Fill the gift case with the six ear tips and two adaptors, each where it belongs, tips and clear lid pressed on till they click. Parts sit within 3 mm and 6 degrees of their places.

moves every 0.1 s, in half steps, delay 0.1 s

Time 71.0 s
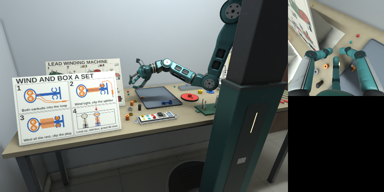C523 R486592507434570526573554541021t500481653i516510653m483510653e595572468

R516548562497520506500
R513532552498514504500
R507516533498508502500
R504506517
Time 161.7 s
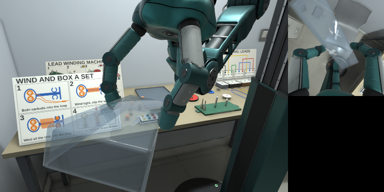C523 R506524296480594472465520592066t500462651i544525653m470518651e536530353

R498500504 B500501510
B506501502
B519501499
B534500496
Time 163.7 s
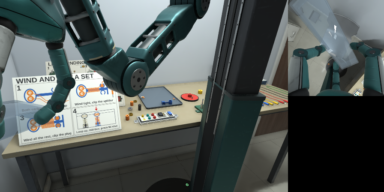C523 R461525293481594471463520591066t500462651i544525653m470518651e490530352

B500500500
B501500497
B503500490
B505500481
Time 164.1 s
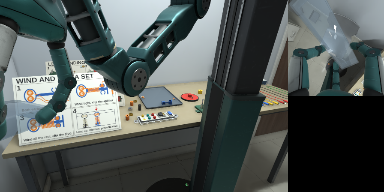C523 R461524294480594472464520591066t500462651i544525653m470518651e489530353

B508500473
R498500504 B511500466
B513500459
B514499452
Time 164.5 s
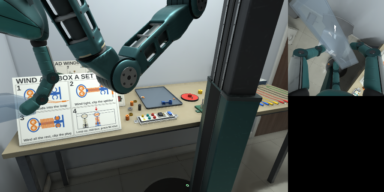C523 R450524301478594473470520593066t500462651i544525653m470518651e483530357

R498500502 B516499445
B519499439
B521499434
B522499428
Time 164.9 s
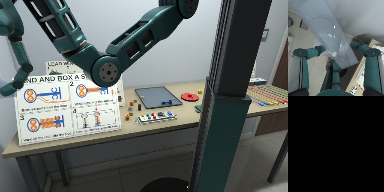C523 R425525324474594477488520597066t500462651i544525653m470518651e465530375

R498498504 B522498423
B523498420
B525498418
B526498417
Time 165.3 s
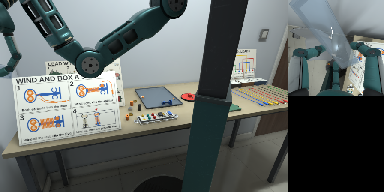C523 R400524358470594484510520597066t500462651i544525653m470518651e451530399

B525498415
B525498415
B525498415
B525498417
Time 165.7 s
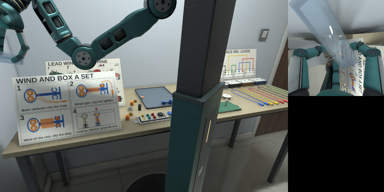C523 R383525400467594492534520592066t500462651i544525653m470518651e442530427

B524498419
B523498422
R500500500 B522498427
B520498431
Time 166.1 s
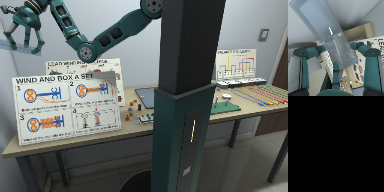C523 R376524443466594500555520581066t500462651i544525653m470518651e441530455

B519498436
B517498442
B515498450
B513499457
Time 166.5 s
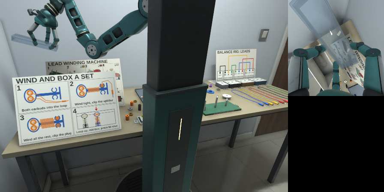C523 R378525473466594506567520571066t500462651i544525653m470518651e443530471

R500498496 B511499464
B508499470
R500498496 B506499478
B503499486
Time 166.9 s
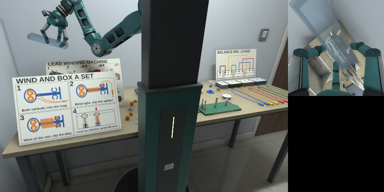C523 R382525492467594509575520563066t500462651i544525653m470518651e446530483

R500500496
hold
hold
hold
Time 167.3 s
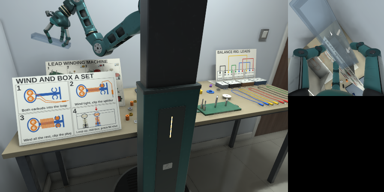C523 R383525495467594510576520562066t500462651i544525653m470518651e447530485

hold
R493500505501502494500 B500500500
R485500507499504486500
R477498508500504478500
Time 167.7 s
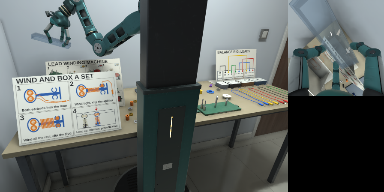C523 R382525496470595510577518561066t500462651i544525653m470518651e445527485

R475500510501506474500
R473498511501506474500
R475496510501504474500
R479494508503502474500
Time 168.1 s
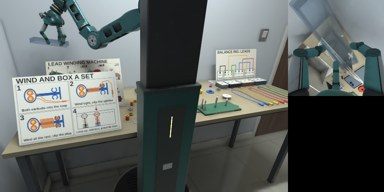C523 R377525498489599511582503558066t500462651i544525653m470518651e438515485

R481496506505498474500
R482496502504492478500
R480496502506486484500
R481498504505480494500
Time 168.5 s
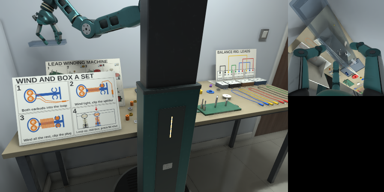C523 R374524499505599513580488559066t500462651i544525653m470518651e434505484

R483502504502474504500
R487514507497476510500
R489528511495480512500
R495544514495486510500
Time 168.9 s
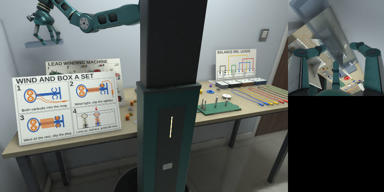C523 R370525500503599515569487571066t500462651i544525653m470518651e433501484

R499550512495492506500
R505552511494498501500
R507552513494502499500
R511552511494504499500
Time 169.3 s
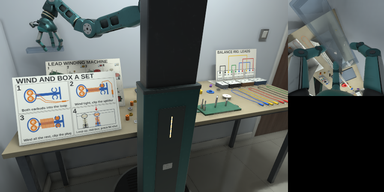C523 R369535502498599511564493576066t500462651i544525653m470518651e436507487

R513552509494506499500
R513550511494506497500
R513552509494506495500
R515552508494508495500
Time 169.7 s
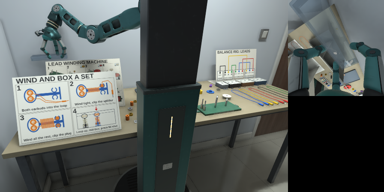C523 R372547505500600506567495574066t500462651i544525653m470518651e440515488

R515552508494508495500
R517550508496508496500
R517548508496508496500
R520550506496508496500
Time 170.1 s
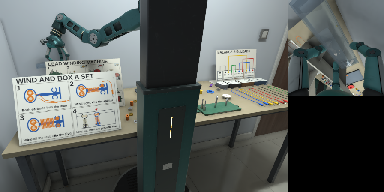C523 R376558506504600503571495570066t500462651i544525653m470518651e443521489

R520550506497508494500
R520550504497508494500
R520548504497508494500
R520550504499508494500
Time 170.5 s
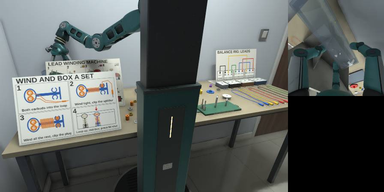C523 R379568507508600500575494566066t500462651i544525653m470518651e445524489

R520550504499508494500
R522550502501508492500
R522548502503508492500
R520548500505508492500
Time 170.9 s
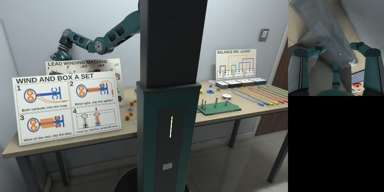C523 R384580508514599498578490561066t500462651i544525653m470518651e448530488

R518548500507508491500
R514548499511506487500
R510544501515502487500
R504540504513500487500
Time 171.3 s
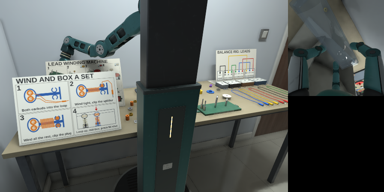C523 R388589508521598502580482557066t500462651i544525653m470518651e449532487

R499536508509502491500
R501522508503502494500
R504512504498502498500
hold
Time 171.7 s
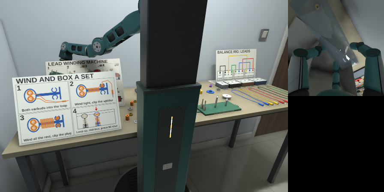C523 R389596509528596508579472554066t500462651i544525653m470518651e445527486

hold
R500500500500500502500
R500500500
hold
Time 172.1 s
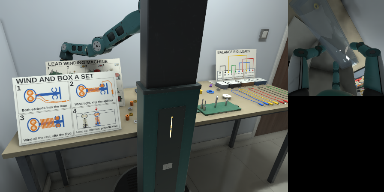C523 R389597510528596507580473554066t500462651i544525653m470518651e446528486

hold
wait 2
R500500498
hold
hold
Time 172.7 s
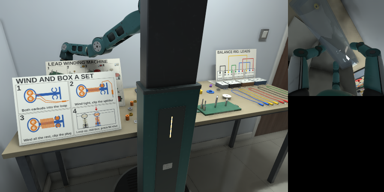C523 R389597509528596507580473554066t500462651i544525653m470518651e446528486

hold
R500504500
R500512500
R500518502
R500520502
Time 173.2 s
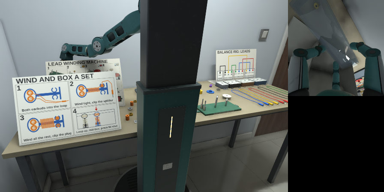C523 R389599509528596507580473554066t500462651i544525653m470518651e445527487

R500514502
R500508502
R502502502500500500500
R506500501500500498500
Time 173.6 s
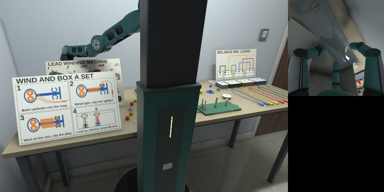C523 R389601510528596507580473554066t500462651i544525653m470518651e445526487

R510496503500500496500
R516494504501498494500
R520490504501498492500
R524490504501500490500
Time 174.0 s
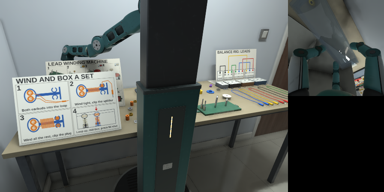C523 R392600510532595507578470555066t500462651i544525653m470518651e446527487

R527488507501500488500
R532488505501498488500
R532488505501498486500
R534486505502498484500
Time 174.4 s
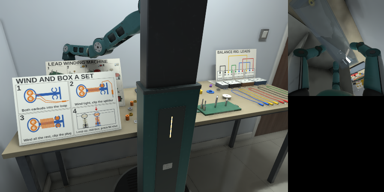C523 R398598512540591509575462555066t500462651i544525653m470518651e447529487

R534484505502500484500
R534486503502500484500
R532488503501498486500
R530488503501498486500
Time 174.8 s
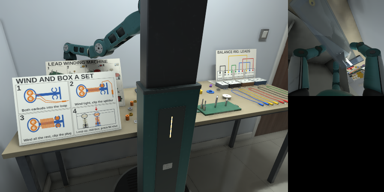C523 R405595513548587510570455555066t500462651i544525653m470518651e448530487

R528490503501498488500
R522490502501498490500
R516494502501498492500
R508496501
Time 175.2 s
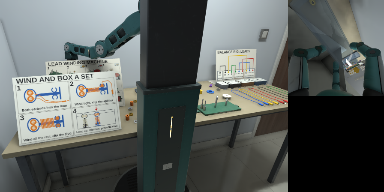C523 R410593513555583511566449556066t500462651i544525653m470518651e449532487

R504498500500500498500
hold
hold
hold
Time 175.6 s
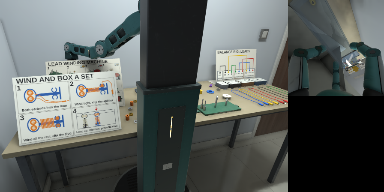C523 R411593513556582511565448556066t500462651i544525653m470518651e449532487

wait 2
R500502500
Re498488500
Re498476500
Re496464502
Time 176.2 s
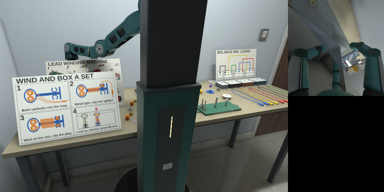C523 R411593513556582511565448556066t500462651i544525653m470518651e449531487

Re494460501
Re494456503
R500500500e492456503
R498498500e492462503
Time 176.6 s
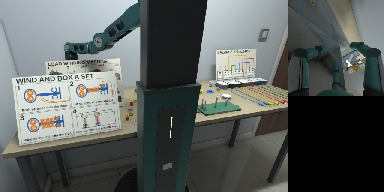C523 R411593513557582511564448556066t500462651i544525653m470518651e447520487

R498498500e496476502
Re498492500
hold
hold
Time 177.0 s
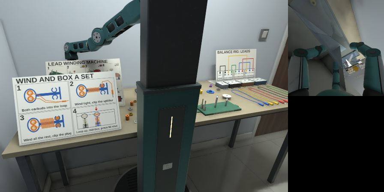C523 R411593513556582511565448556066t500462651i544525653m470518651e446517488

hold
R506500501
R512500503
R520500506
R527496509502498498500
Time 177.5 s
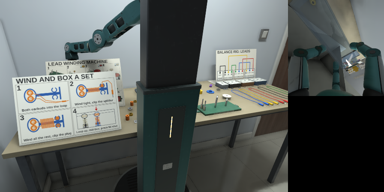C523 R412593514556582511565448556066t500462651i544525653m470518651e449521487

R537498510
R539498510
R537500510500500498500
R529498509
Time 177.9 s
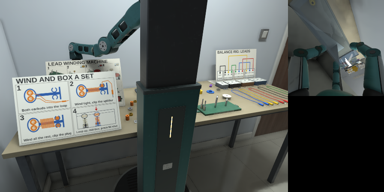C523 R419592515556582512564447556066t500462651i544525653m470518651e455528486

R519498508
R512500503
hold
hold
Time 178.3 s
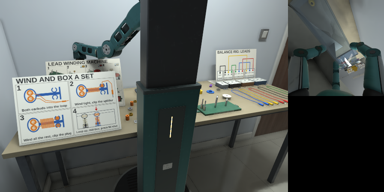C523 R423592517557581512564447556066t500462651i544525653m470518651e459532486

hold
R500500500
Re498486502
Re496476502
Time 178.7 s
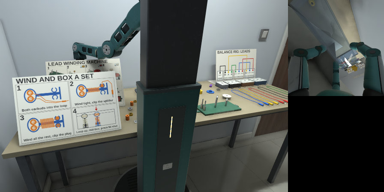C523 R424592517557581513563447556066t500462651i544525653m470518651e459532486

Re496466504
R500502500e494462503
Re491456505
Re491452505
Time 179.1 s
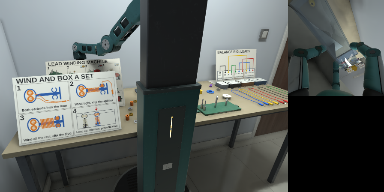C523 R424592517558581512563446556066t500462651i544525653m470518651e457523487

Re489452507
R500498500e487454507
Re489460507
hold
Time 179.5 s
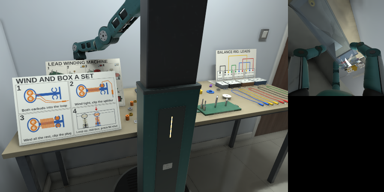C523 R424592517558581512563446556066t500462651i544525653m470518651e455515488

hold
hold
hold
R504498502498498498500
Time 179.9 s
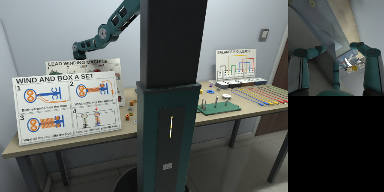C523 R424592517557581513563447556066t500462651i544525653m470518651e455512488

R510498505
R519496510500498496500
R529496513501500494500
R539494516501500494500
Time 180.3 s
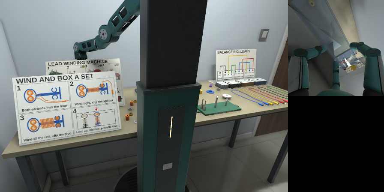C523 R427592519559579513561445557066t500462651i544525653m470518651e457514488

R544494519501500494500
R549496517501502494500
R551496517
R553498515500504498500
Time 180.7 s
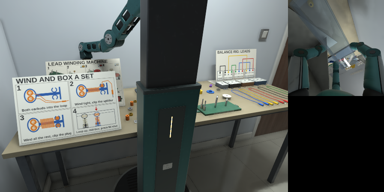C523 R437591522562577512560443556066t500462651i544525653m470518651e464521488

R553500515
R553502515500502500500
R553502517500502502500
R553502517500502504500
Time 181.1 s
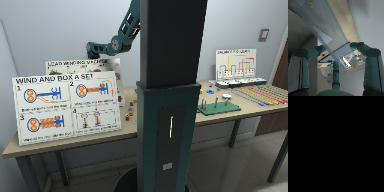C523 R447591525562578511561443555066t500462651i544525653m470518651e471526487

R551502515
R551504513498500502500
R551504513498500504500
R553504513499500506500
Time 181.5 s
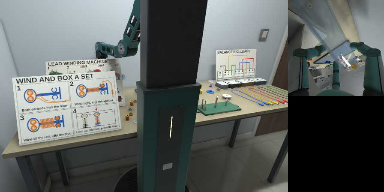C523 R459592528559580510563446556066t500462651i544525653m470518651e482532485

R553506511499500508500
R553508509497502510500
R554508507499502510500
R554510505499504512500
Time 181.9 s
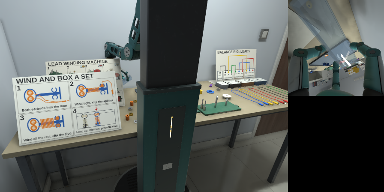C523 R470593531554584508568451555066t500462651i544525653m470518651e491536482

R554512501499506514500
R554512499499508514500
R554512499499506514500
R552514499501506514500
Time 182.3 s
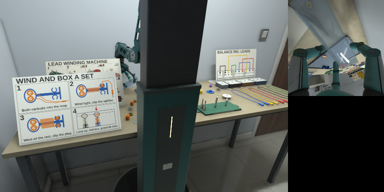C523 R480596530546589505574458553066t500462651i544525653m470518651e497538479

R552514499501506512500
R552512499499506510500
R553508497499506510500
R551508495501508508500
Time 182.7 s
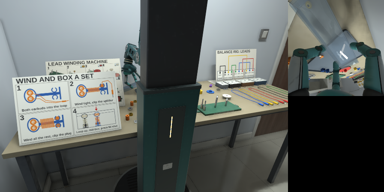C523 R492599530537593503580467549066t500462651i544525653m470518651e505541474

R547508493501508508500
R537506492
R529502493500504502500
R519502496
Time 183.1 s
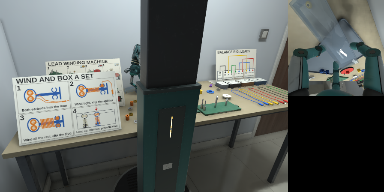C523 R500600529533594502584470546066t500462651i544525653m470518651e508542470

R508502499500502502500
R504500500
hold
hold
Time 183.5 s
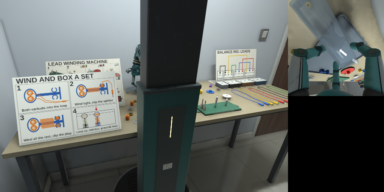C523 R502600528532595502584471545066t500462651i544525653m470518651e509542470

hold
R500500500499500508500
R500498500500500516500
R502496498502500524500
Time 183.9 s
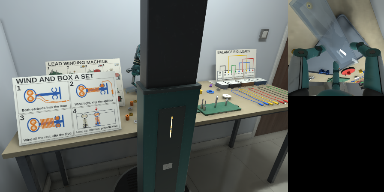C523 R501600528527596502586475545066t500462651i544525653m470518651e509542470

R504492498503500528500
R510488499508502521500
R516482500515506512500
R522478498523510506500
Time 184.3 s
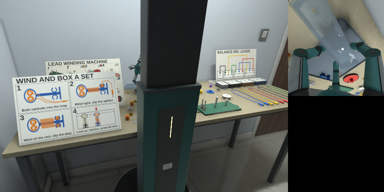C523 R503598528512599507590486542066t500462651i544525653m470518651e511542465

R532474497529516507500
R550474501525522509500
R566476507519530510500
R569482511515534510500
